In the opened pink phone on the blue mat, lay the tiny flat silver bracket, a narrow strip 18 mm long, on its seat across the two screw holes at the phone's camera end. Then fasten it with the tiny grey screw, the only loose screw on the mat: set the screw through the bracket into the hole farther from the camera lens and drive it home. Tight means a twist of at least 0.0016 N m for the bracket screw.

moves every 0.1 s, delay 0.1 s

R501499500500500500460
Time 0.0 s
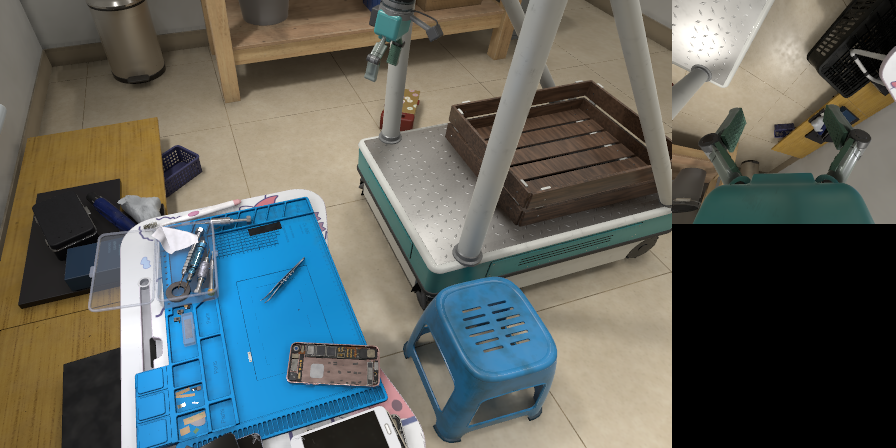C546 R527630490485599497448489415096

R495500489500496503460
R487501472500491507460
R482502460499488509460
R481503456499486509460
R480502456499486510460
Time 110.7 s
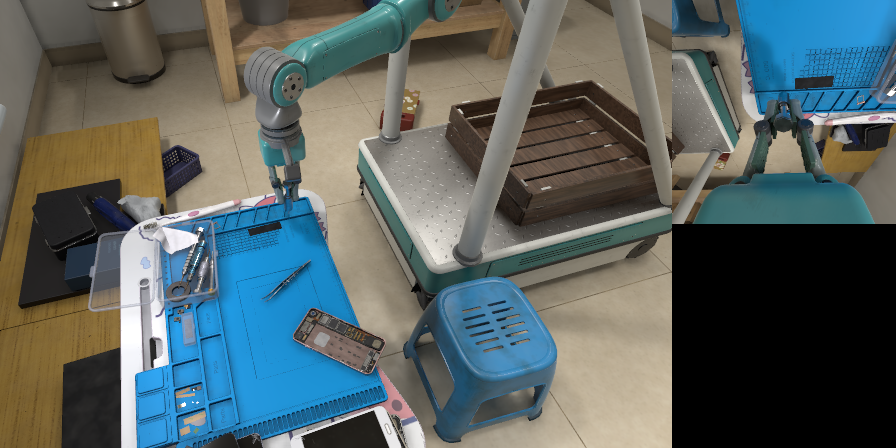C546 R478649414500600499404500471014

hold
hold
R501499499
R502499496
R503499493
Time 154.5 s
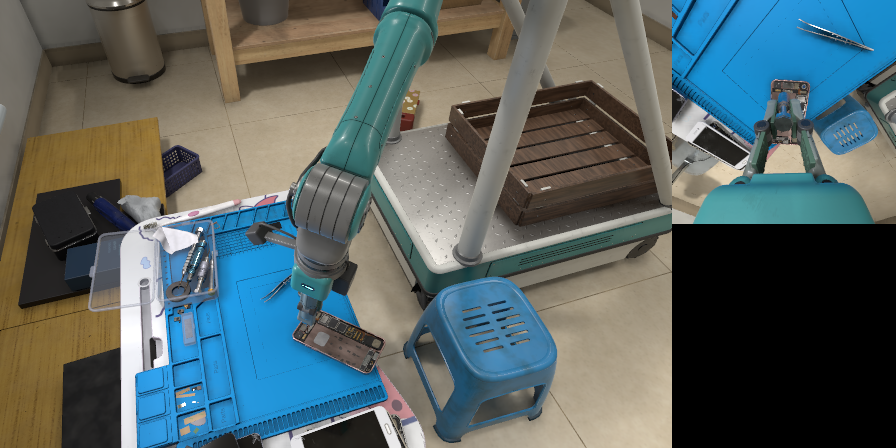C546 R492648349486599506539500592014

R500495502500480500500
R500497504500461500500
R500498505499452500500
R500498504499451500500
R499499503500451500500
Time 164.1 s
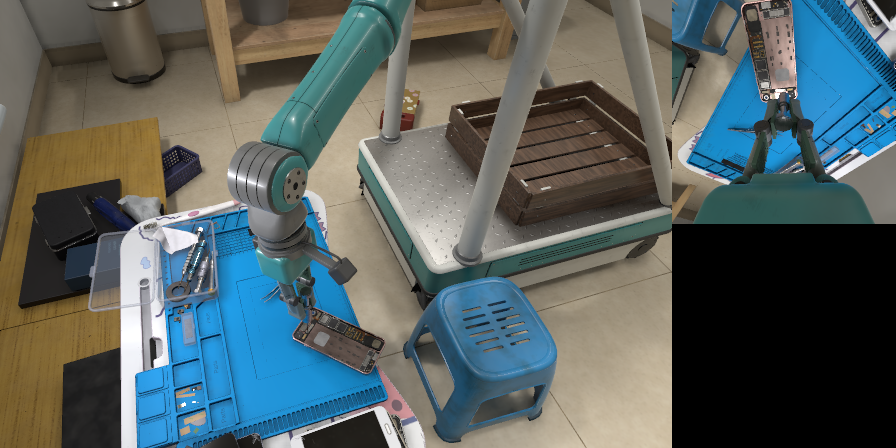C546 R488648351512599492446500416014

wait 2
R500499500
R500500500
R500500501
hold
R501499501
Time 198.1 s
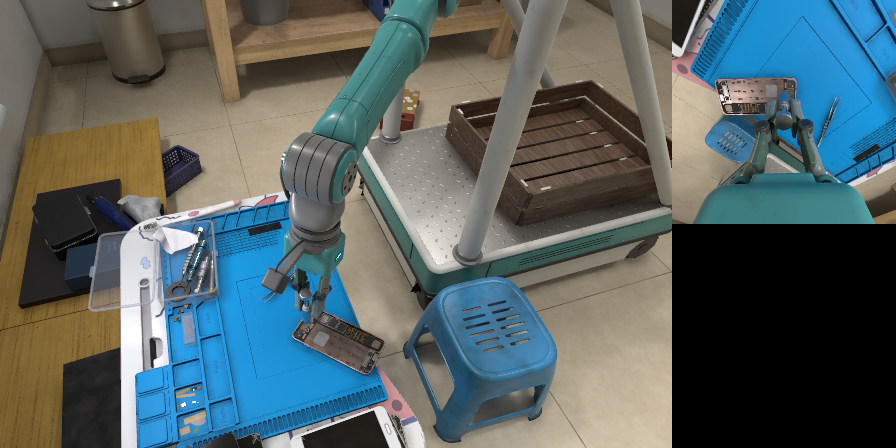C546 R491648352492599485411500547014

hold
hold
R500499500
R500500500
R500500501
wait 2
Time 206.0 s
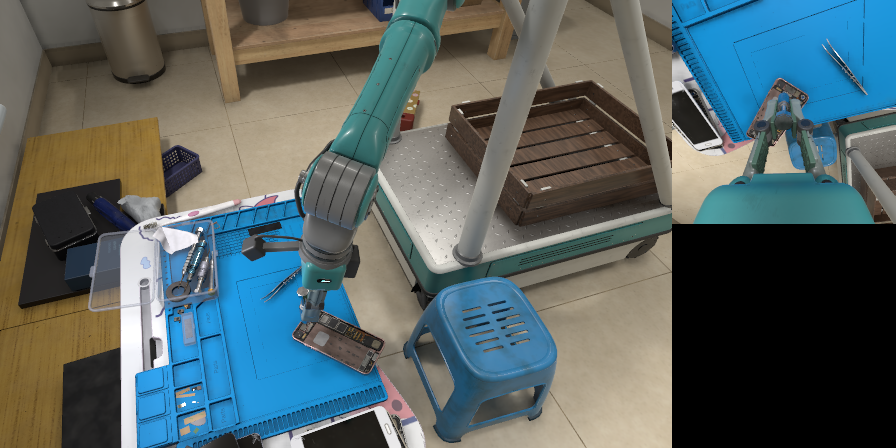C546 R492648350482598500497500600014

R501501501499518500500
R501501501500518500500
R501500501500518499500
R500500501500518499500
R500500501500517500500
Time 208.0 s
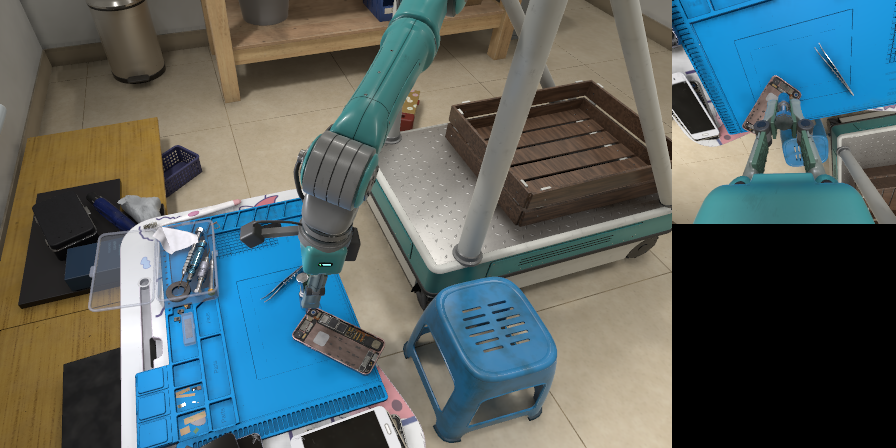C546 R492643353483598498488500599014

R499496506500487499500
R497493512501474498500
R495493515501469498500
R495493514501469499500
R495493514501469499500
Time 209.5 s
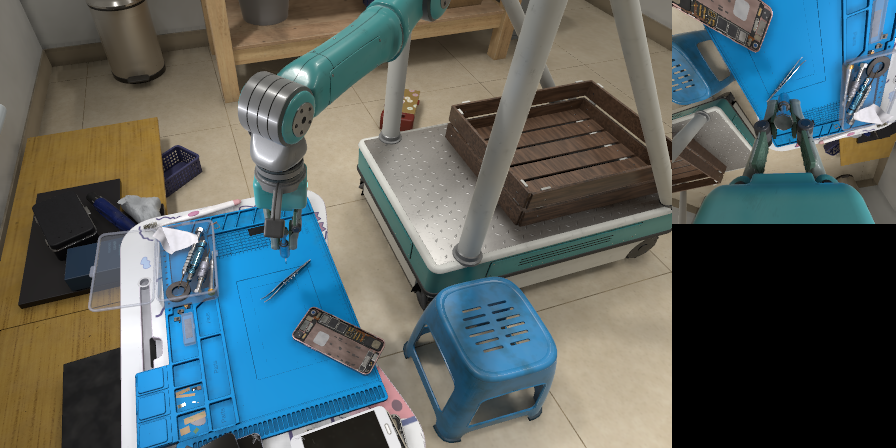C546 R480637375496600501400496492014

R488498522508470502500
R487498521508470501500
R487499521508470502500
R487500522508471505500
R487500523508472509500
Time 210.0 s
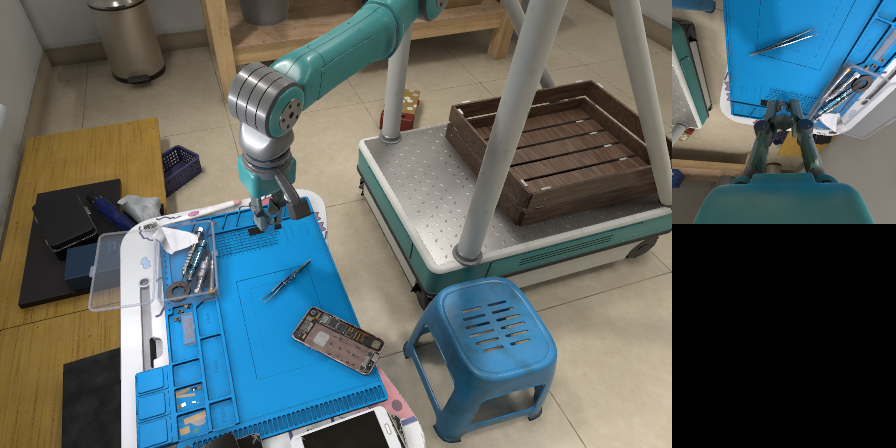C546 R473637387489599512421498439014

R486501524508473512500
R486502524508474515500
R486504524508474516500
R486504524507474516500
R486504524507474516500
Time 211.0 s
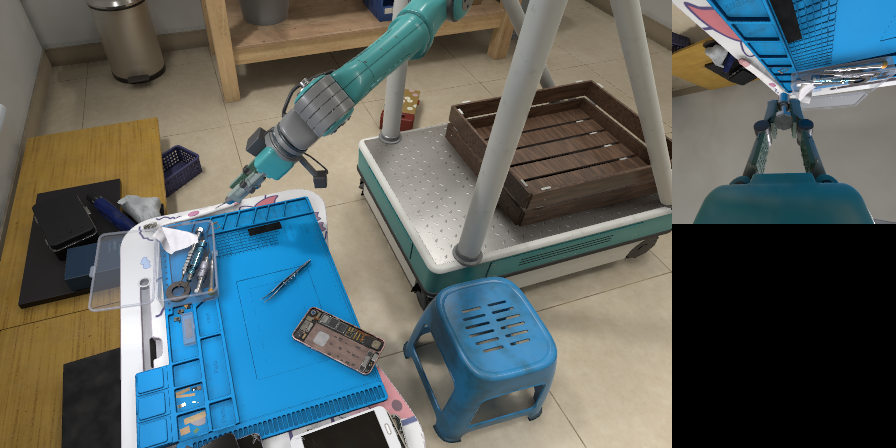C546 R458643409433574500499500400014

R490518503498490516500
R493518502498493512500
R496517500498497508500
R497515499499499505500
R499509499
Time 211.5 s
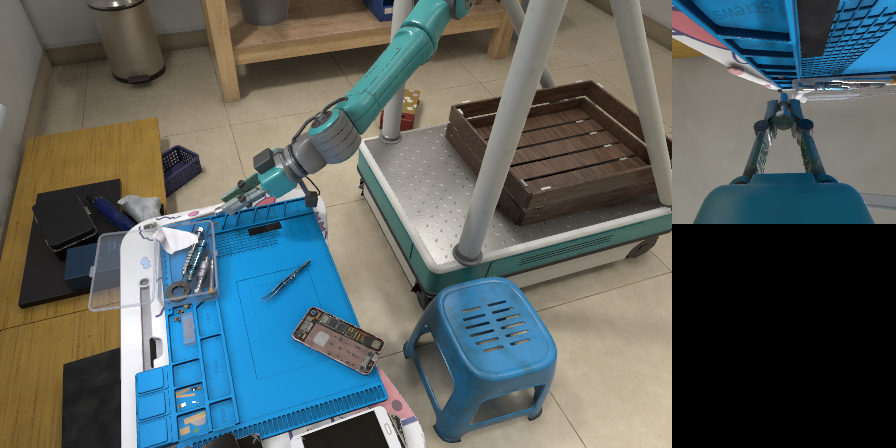C546 R452654411417554487516500401014

hold
hold
hold
R500500501
R500502501
R500503500
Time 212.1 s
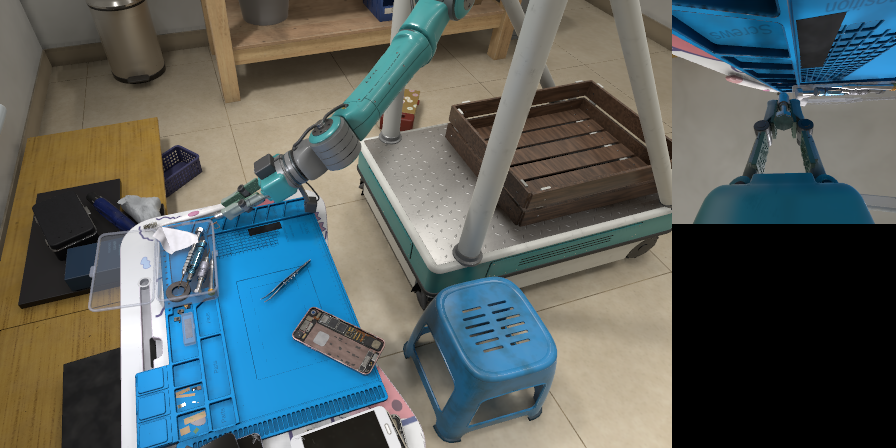C546 R452656411416553487516501401014

R501504500
R501504500
R500504500
R500503500
R501503500
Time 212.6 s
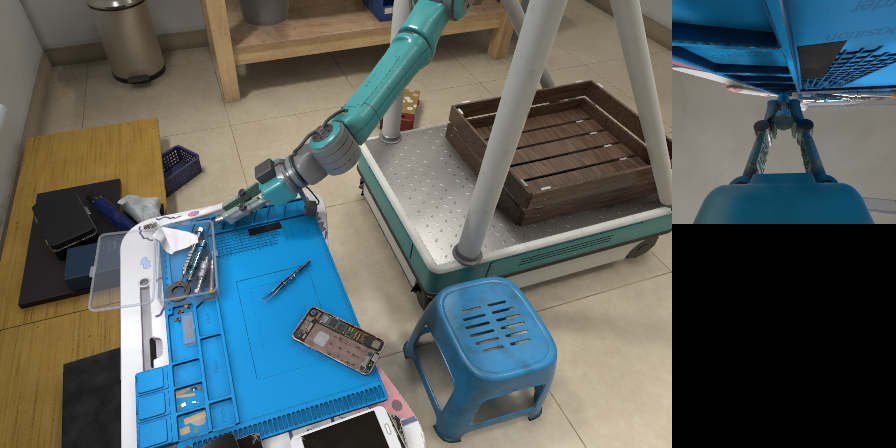C546 R452658411416553487516501401014

R501504500
R501504500
R500503500
R501499501
R500498501
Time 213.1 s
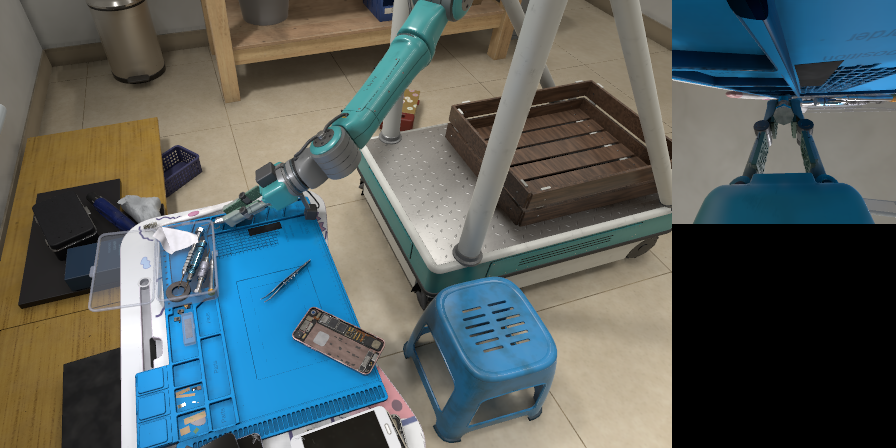C546 R452660410416552487516501401014

hold
R500498500
hold
hold
R501498501500500500509
hold
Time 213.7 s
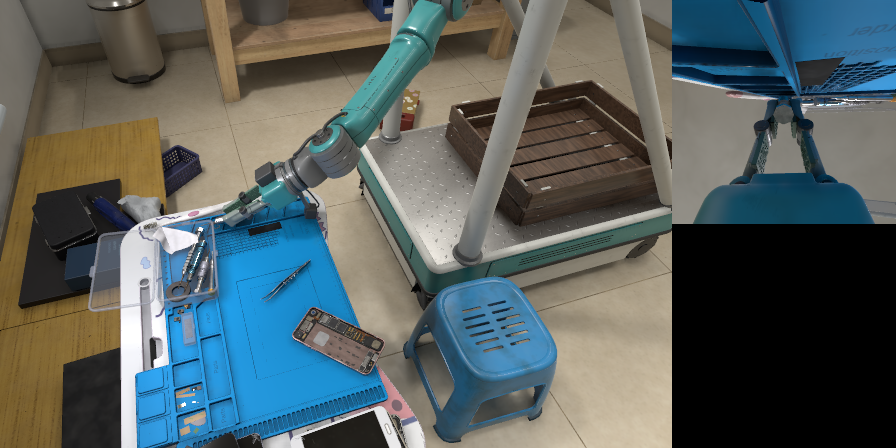C546 R452660411416553487516501401014

R500499500
R500500500
hold
R501501501
R501501500500500500510
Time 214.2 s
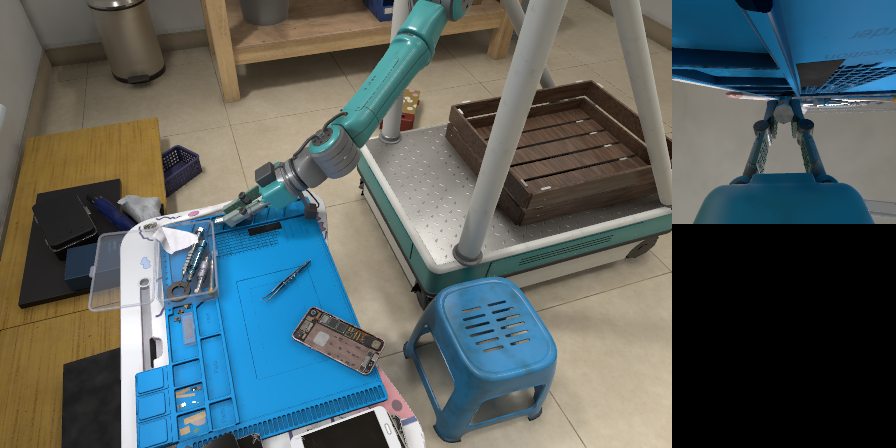C546 R452660411416553487516501401015

R500500500500500500508
hold
hold
hold
hold
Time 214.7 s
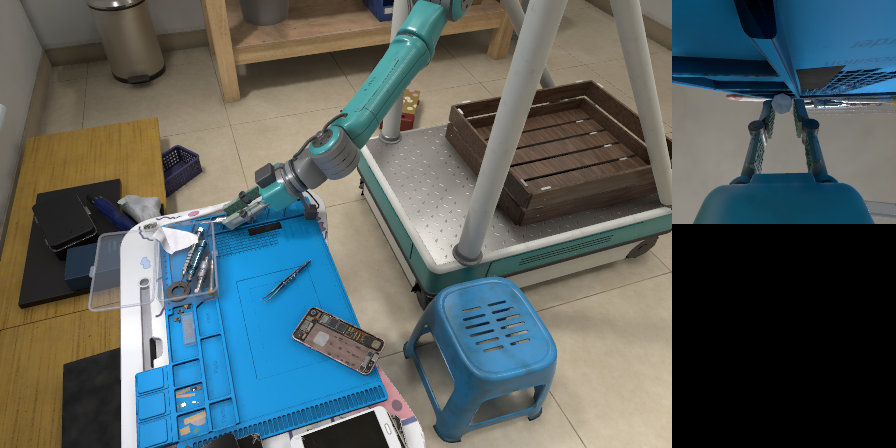C546 R452661411416553487516501401023

hold
hold
R502489501
R504477501499500500540
R507470501499500499540
R510466501500500497540
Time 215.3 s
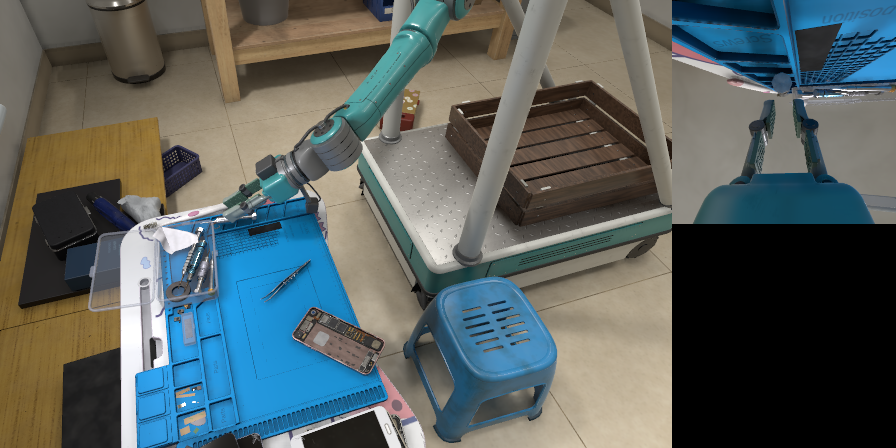C546 R453656411416553487516500401023

R515462502501500495540
R518458501501500494540
R520457500501500494540
R519461500501500494540
R512476500501500496500
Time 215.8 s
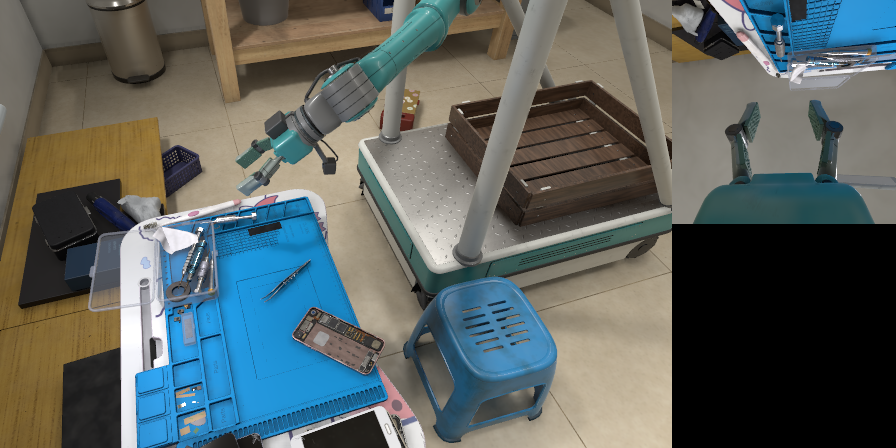C546 R462633411423562487516500401063

R504491501
hold
hold
hold
hold
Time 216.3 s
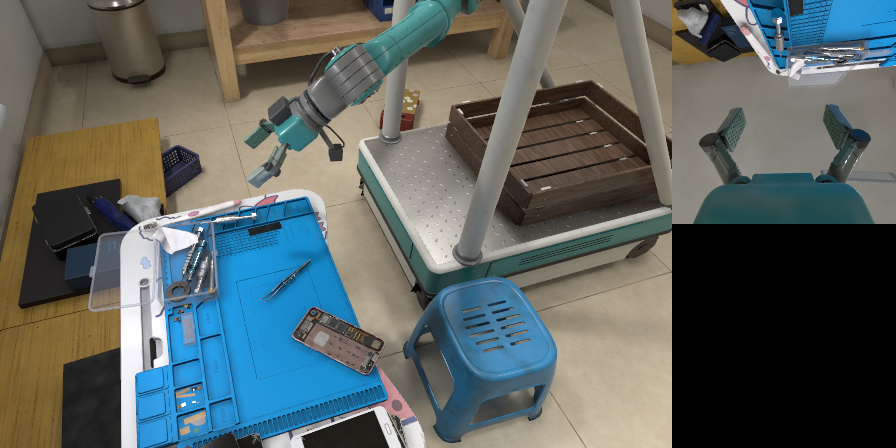C546 R464630411424564488516500401096

hold
hold
hold
hold
hold
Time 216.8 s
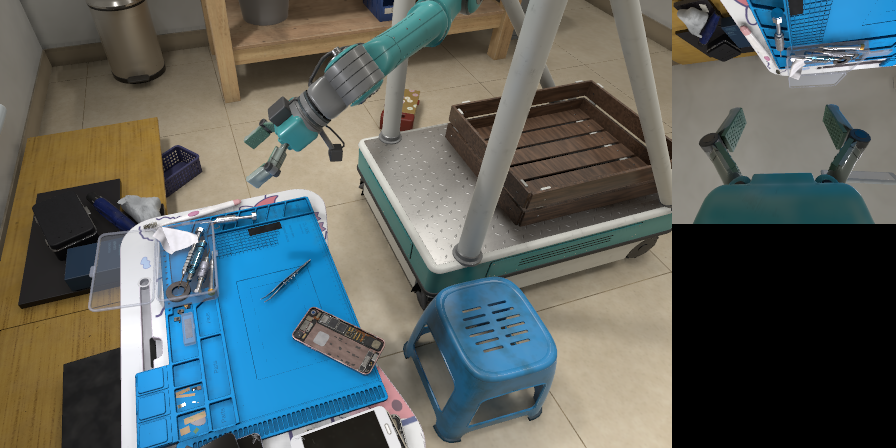C546 R464630411424564488516500401096

hold
hold
hold
hold
hold
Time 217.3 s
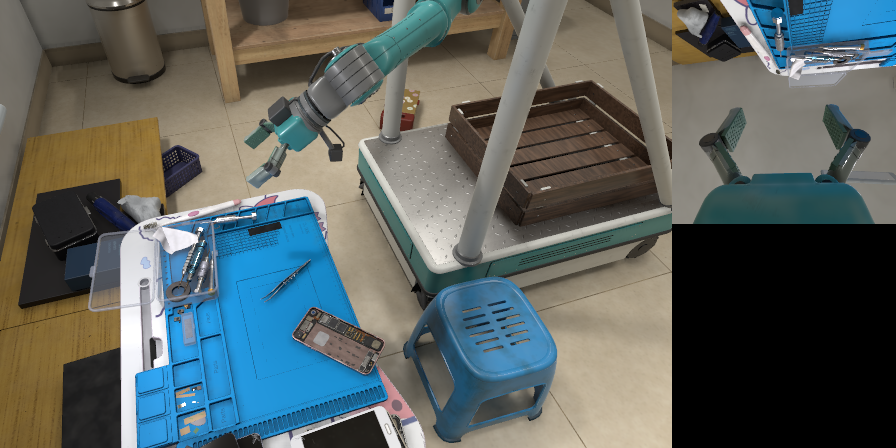C546 R464630411424564488516500401096

done
